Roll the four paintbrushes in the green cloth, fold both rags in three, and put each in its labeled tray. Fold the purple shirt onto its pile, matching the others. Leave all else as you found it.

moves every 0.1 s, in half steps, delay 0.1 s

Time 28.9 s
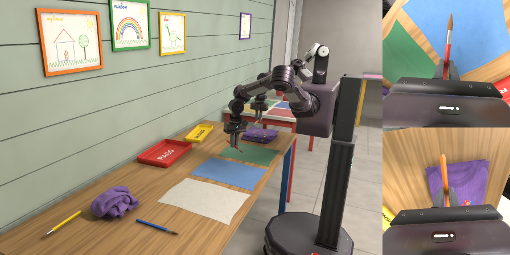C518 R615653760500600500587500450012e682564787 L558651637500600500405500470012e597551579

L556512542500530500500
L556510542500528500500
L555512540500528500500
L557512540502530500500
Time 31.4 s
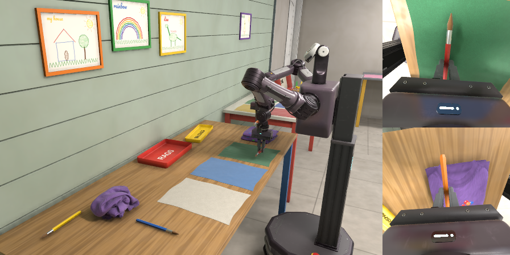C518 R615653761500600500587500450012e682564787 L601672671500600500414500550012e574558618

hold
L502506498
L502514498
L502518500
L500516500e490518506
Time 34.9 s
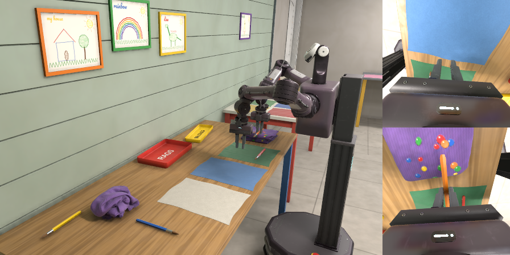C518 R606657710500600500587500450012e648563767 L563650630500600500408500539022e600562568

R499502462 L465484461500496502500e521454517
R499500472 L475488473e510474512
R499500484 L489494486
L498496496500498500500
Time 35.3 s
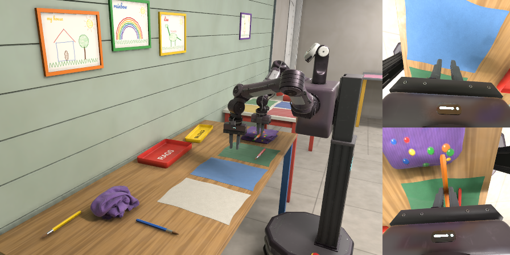C518 R605658701500600500587500450012e643564761 L554647621500600500407500537022e605554570

L502498500
R504498502
hold
hold
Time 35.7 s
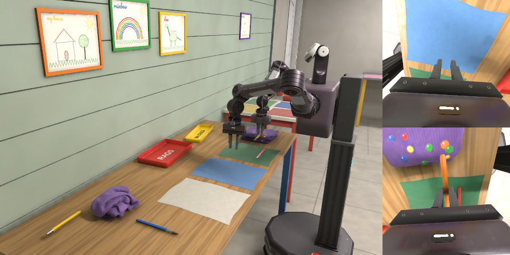C518 R605658701500600500587500450012e642564760 L554647620500600500407500536022e605554570

L504498502
hold
hold
hold
R495502480
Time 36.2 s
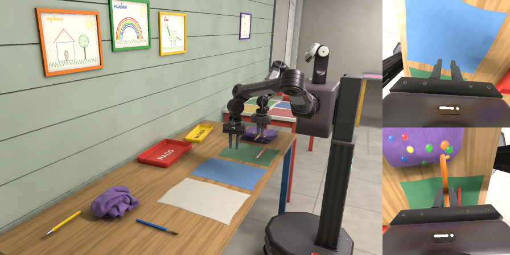C518 R605658701500600500587500450012e642564760 L554647621500600500407500536022e605554570

R486508458
R478512439e462504441 L502498500
R473512427
R471514425
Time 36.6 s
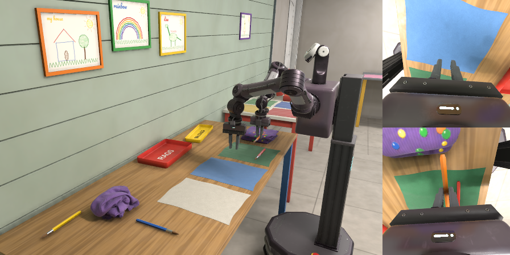C518 R602660692500600500587500450012e637565753 L554647621500600500407500536022e605554570

R475520429
R480532443
R487542460
R495544480
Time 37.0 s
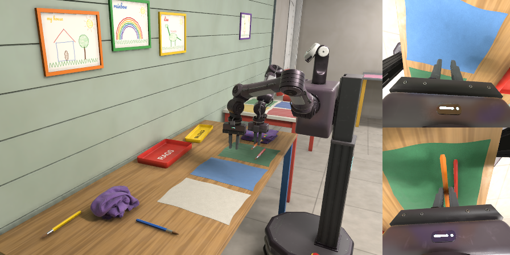C518 R596665677500600500587500450012e629569738 L554647621500600500407500536022e605553571

R502536494
R504520502
R504506502
hold
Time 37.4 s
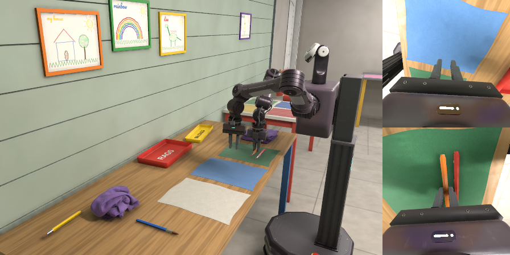C518 R596673674500600500587500450012e627574735 L554647621500600500407500536022e605553571

hold
R502498500
hold
R504504500
R504510502
R504512502
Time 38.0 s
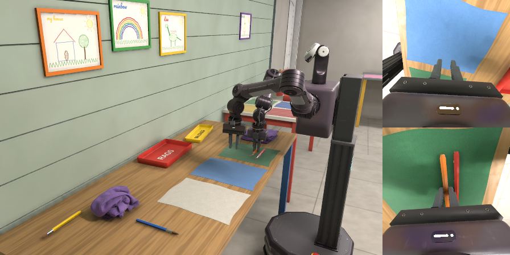C518 R596673674500600500587500450012e627574735 L554647621500600500407500536022e605553571

R502510502
R504506500
R504502500
hold
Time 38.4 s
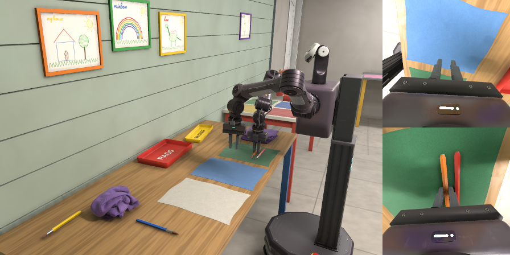C518 R596676675500600500587500450012e627576735 L554647621500600500407500536022e605553571

hold
R502498502502500500510
R502498502502500500508
R502498500500500500500
hold
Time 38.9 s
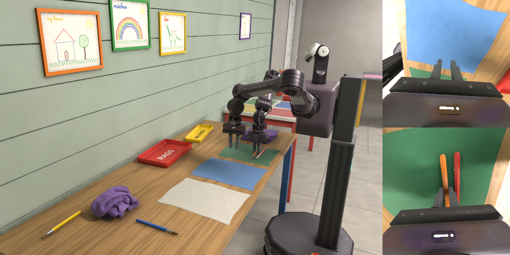C518 R596676675500600500587500450012e627576735 L554647621500600500407500536022e605553571

hold
hold
hold
hold
R502474502e506480500
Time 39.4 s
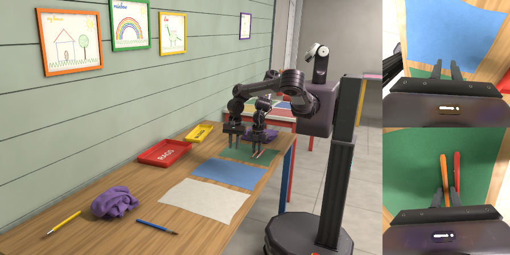C518 R596676674500600500587500450020e627576735 L554647621500600500407500536022e605553571

R502450502500498500500
R502450506500486500500
R502462508500474500500
R502474510500468500500
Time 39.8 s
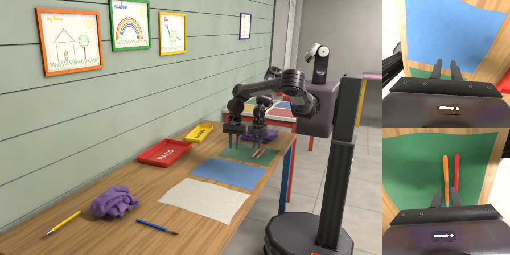C518 R596667675500600500590500456020e628570736 L554647621500600500407500536022e605554571

R502482510500466500500
R502486512500466500500
R500486512500466500500
R502486512500466500500
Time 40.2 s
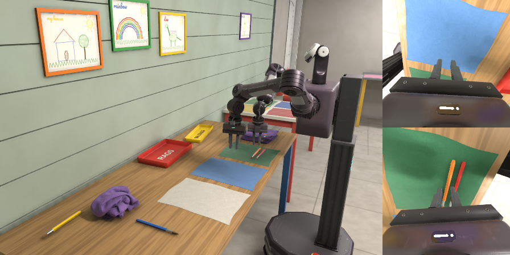C518 R596663678500600500598500481020e630566737 L554647621500600500407500536022e605554571

R502486512500466500500
R502486510500466500500e510478500
R500486510500466500500
R502486512500466500500
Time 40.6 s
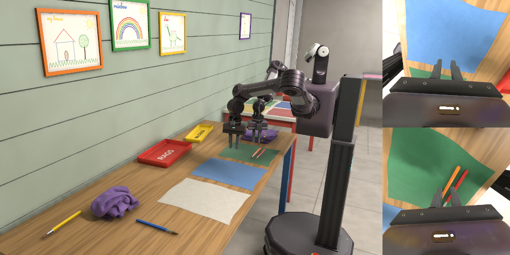C518 R595660680500600500600500507020e633562738 L554647621500600500407500536022e605554571

R502486512500466500500
R502486512500466500500
R502486512500466502500
R502486510500466500500
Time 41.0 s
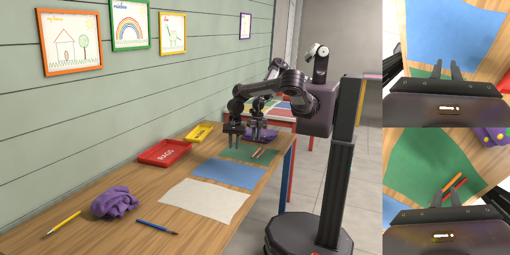C518 R595658682500600500594500533020e635558739 L554647621500600500407500536022e605554571

R502484510500466500500
R500484512500466500500
R502486512500466500500e512480498
R502486512500466500500
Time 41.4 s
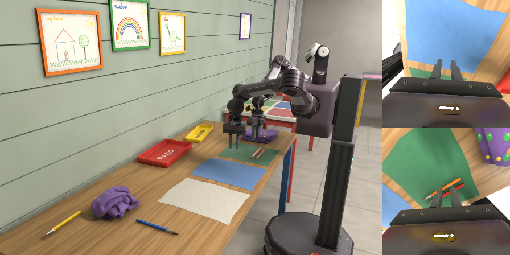C518 R595655685500600500582500557020e637554739 L554647621500600500407500536022e605554571

R502486510500466500500
R502486510500468500500
R502486512498468500500
R500488512498468500500
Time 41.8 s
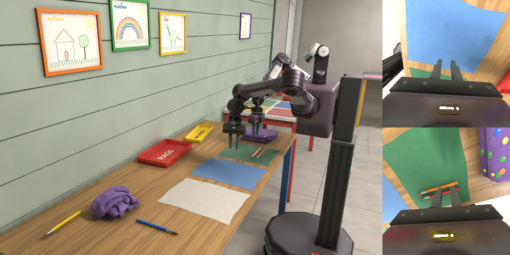C518 R595652687500600500565500576020e640550739 L554647621500600500407500536022e605554571

R502488510500472500500
R502490506500478500500
R502492504500484500500
hold
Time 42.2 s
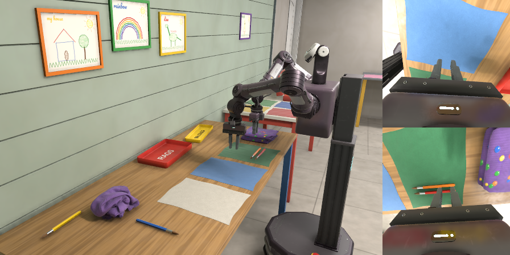C518 R595650688500600500549500587020e642548740 L554647621500600500407500536022e605554571

R502498502500498502500
hold
R504498502500500500500
hold
hold
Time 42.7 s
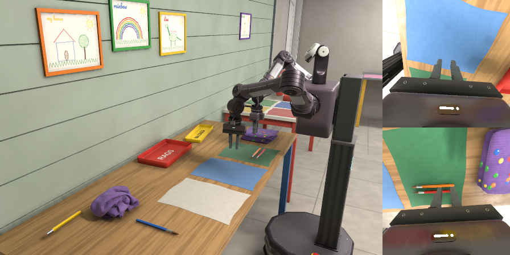C518 R595649689500600500547500588020e643547740 L554647621500600500407500536022e605554571

B500502500
R502500500 B500505500
B501509500
B501513500
B501517500
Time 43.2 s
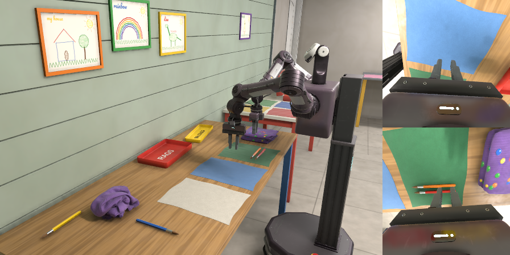C518 R594649687500600500547500588020e641547738 L553647619500600500407500536022e604554569

B501520500
B502523500
B502527500
B502530500
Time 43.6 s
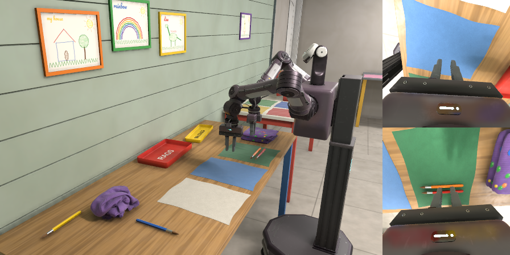C518 R589650680500600500547500588020e636547731 L548647612500600500407500536022e599554562

B502533500
B502536500
B503539499
B503542499
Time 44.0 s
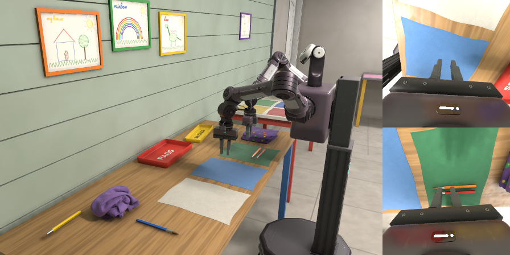C518 R581650668500600500547500588020e628547719 L540647600500600500407500536022e590554550

B503545500
B503547500
B503550500
B503552500
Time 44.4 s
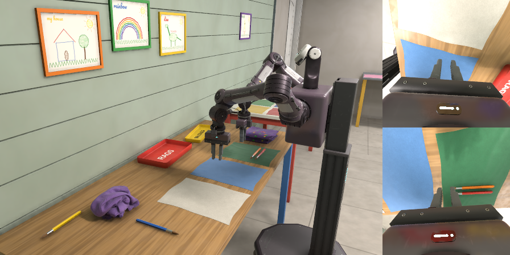C518 R569650652500600500547500588020e617547703 L528647584500600500407500536022e579554534

B504554500
B504556500
B504557500
B504558500
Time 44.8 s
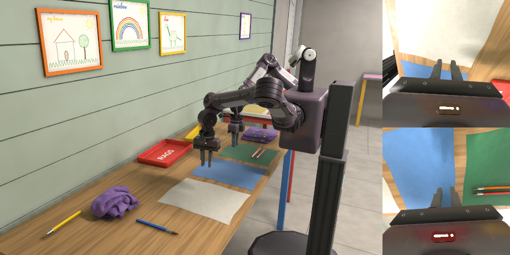C518 R556649633500600500547500588020e603547684 L515647565500600500407500536022e565554514

B504560500
B504561500
B504561500
B504562500
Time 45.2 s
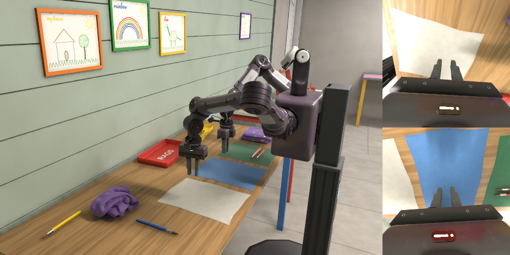C518 R541650611500600500547500588020e588547662 L500647543500600500407500536022e550554493

B504563499
B504563499
B504562500
B504562500
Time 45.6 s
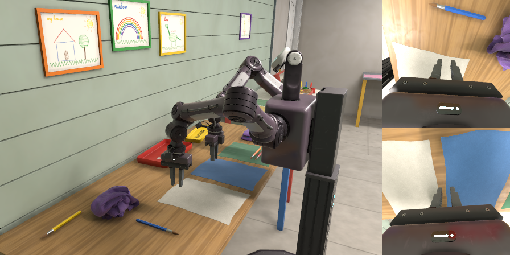C518 R525650588500600500547500588020e573547639 L484647521500600500407500536022e534554470

B504561500
B504560500
B504560500
B504559500
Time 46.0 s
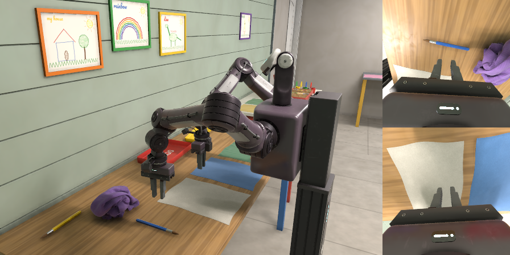C518 R509650566500600500547500588020e557547617 L468647498500600500407500536022e519553448

B504557500
B504555500
B504554499
B504552499
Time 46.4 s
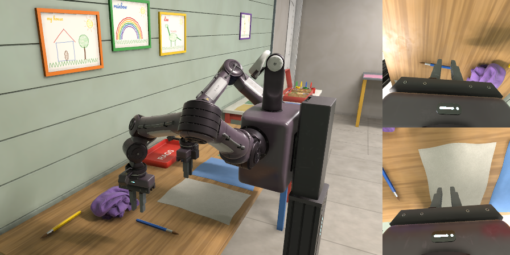C518 R494650545500600500547500588020e542547596 L453647477500600500407500536022e504553427

B504549500
B503547500
B503545500
B503542500
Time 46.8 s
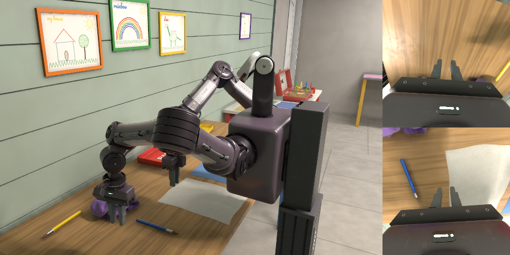C518 R482650527500600500548500588020e530547578 L440647460500600500407500536022e491553409

B502539500
B502536500
B502533500
B502530500
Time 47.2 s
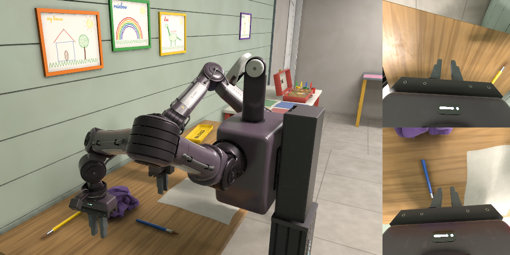C518 R472650513500600500548500588020e520547564 L430647445500600500407500536022e481553395

B502527500
B502523500
B501519500
B501516500
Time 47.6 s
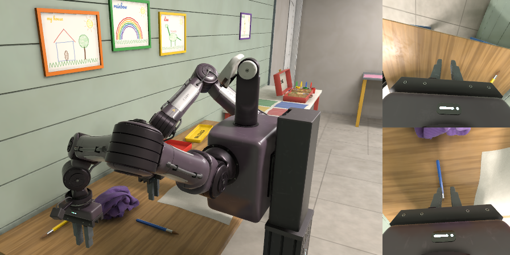C518 R464650503500600500548500588020e513547554 L423647435500600500407500536022e474553385

B501513500
B501509500
B500505500
hold
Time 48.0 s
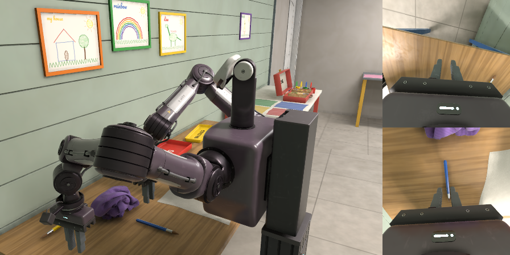C518 R461650498500600500548500588020e509547549 L420647430500600500407500536022e470553380

R504498502
hold
hold
hold
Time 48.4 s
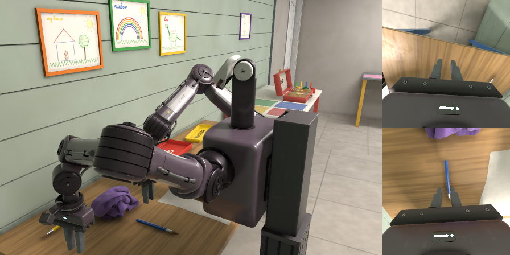C518 R461649498500600500548500588020e509547549 L420647430500600500407500536022e470553380

R510534500500500500514
R518568499
R518582497500498500500
R516580497
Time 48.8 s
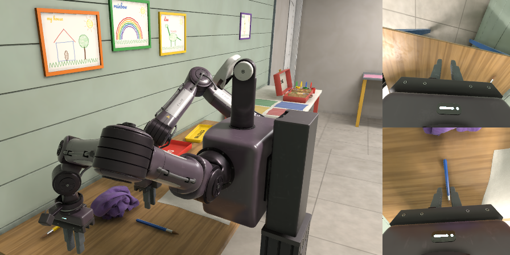C518 R463657498500600500548500588022e506551549 L420647430500600500407500536022e470554380

R514580497
R510574498e474540487
R506546500
hold
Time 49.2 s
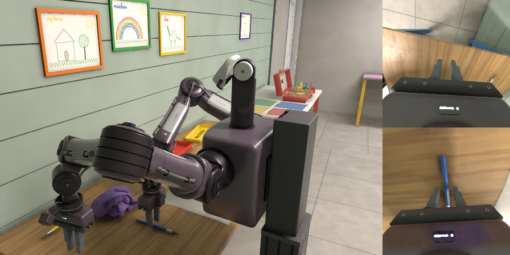C518 R465675497501600500547500588034e500560548 L420647430500600500407500536022e470554380

hold
hold
R502498500500500500495
hold
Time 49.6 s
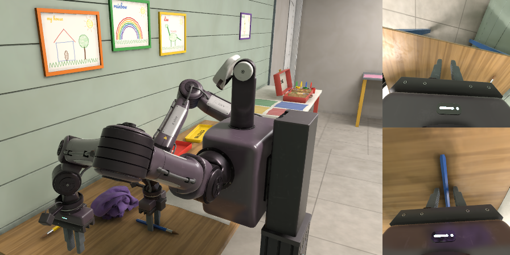C518 R465677497500600500547500588034e499561547 L420647430500600500407500536022e470554380

hold
hold
R502498502500500502495
hold
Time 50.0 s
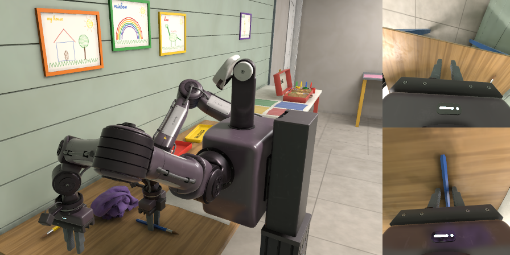C518 R465677497500600500547500588024e499561547 L420647430500600500407500536022e470554380

R502498500500500500495
hold
R504500500500500500495
hold
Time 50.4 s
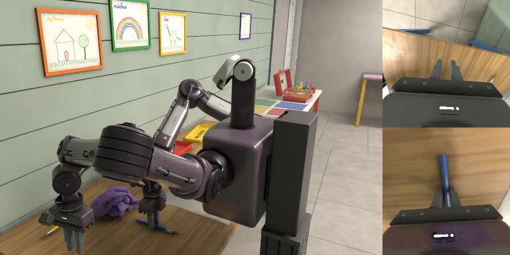C518 R465677497500600500547500588014e499561547 L420647430500600500407500536022e470554380

R502500502500500500496
hold
R502498500500500500497
hold
R502498500500500500497
R502498502500500500497
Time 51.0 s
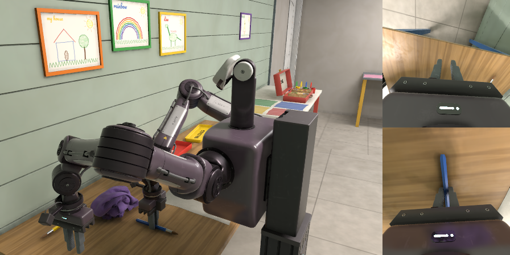C518 R465677497500600500547500588012e499561547 L420647430500600500407500536022e470554380

R502498502500500500497
R504500500500500500497
R502500500500500502497
R502498500500500502497
R502498500500500500497
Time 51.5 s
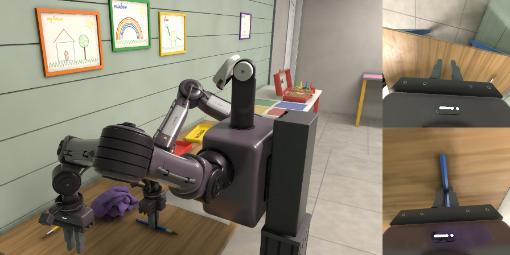C518 R465677497500600500547500588012e499561547 L420647430500600500407500536022e470554380

R502500502500500500497
R502496502500500500497
R504472502500500500505
R504448502500502500500
R511442514500510500500
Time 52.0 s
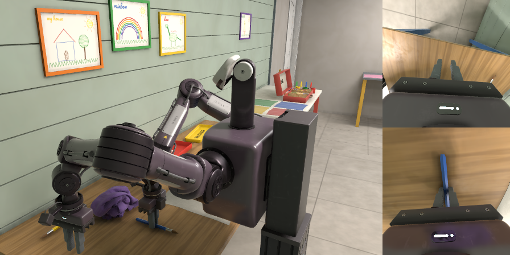C518 R465674497500600500547500588012e500560548 L420647430500600500407500536022e470554380

R519448527500520500500
R523464539500528500500
R528482545500532500500e526490541
R530492547500534500500e526494543
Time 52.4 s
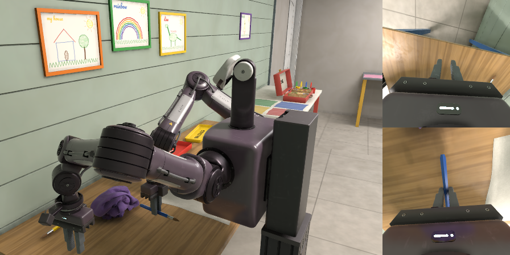C518 R468664503500600500559500581012e506554555 L420647430500600500407500536022e470554380

R530492547500536500500e528498543
R530492547500536498500e530498545
R530492549500534500500
R530492547500534500500
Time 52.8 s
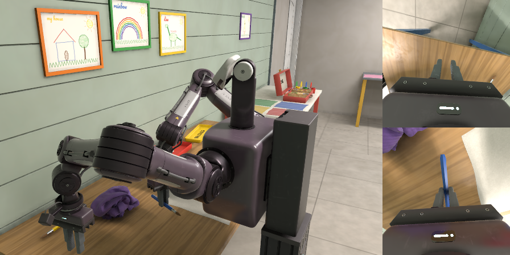C518 R474662513500600500578500562012e513553565 L420647430500600500407500536022e470554380

R530492547500534500500
R528492547500536500500
R528492547500536500500
R530490547500534500500
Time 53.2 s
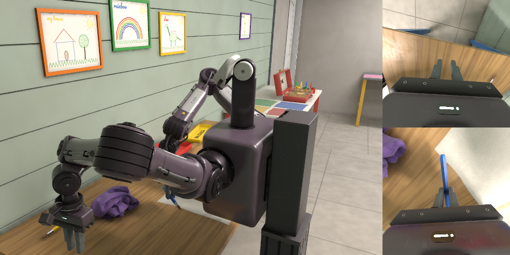C518 R480660524500600500592500539012e521554575 L420647430500600500407500536022e470554380

R530490549500534500500e545498530
R530492547500534500500
R530492547502534498500
R528492547502534498500
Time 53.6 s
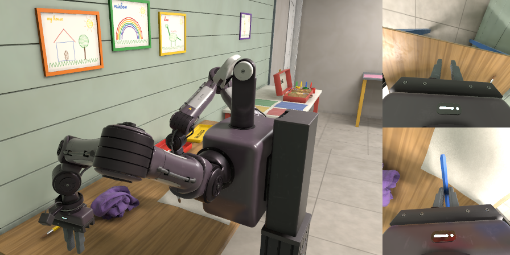C518 R486659534499600499599501514012e531554583 L420647430500600500407500536022e470554380

R528492547500536500500
R530492549500536500500
R530490549500534500500
R530492547500534500500e553506518
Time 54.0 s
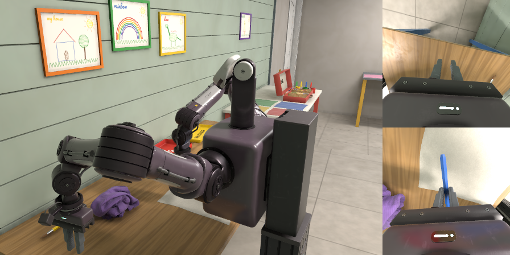C518 R491657545500600500599500486012e543556590 L420647430500600500407500536022e470554380

R528492547500534500500
R526492543502532500500
R525494537502528500500
R521496529500522500500
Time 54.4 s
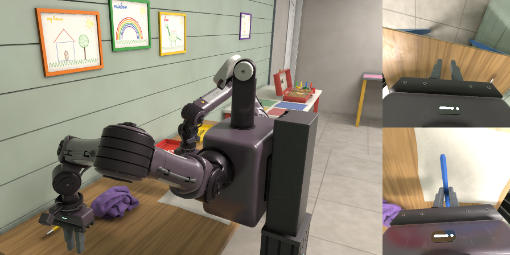C518 R497655555500600500592500462012e554558594 L420647430500600500407500536022e470554380

R515494521500516500500
R509496514500510500500
hold
hold
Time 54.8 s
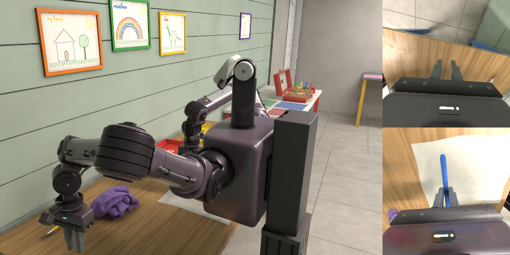C518 R500654560500600500587500450012e561561595 L420647430500600500407500536022e470554380

hold
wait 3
L502498500502498500500
L504500500504496500500
L504502498506494500500
